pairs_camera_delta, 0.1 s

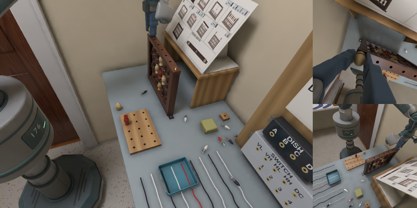R -18 -342 846, -5 67 74, 43 68 -59, 26. Camera 690, 4 -67 -74

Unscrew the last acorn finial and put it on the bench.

position x=+2 y=+0 z=+0 rotation rx=-0.1 ry=+0.2 rz=+0.0 grip=+14
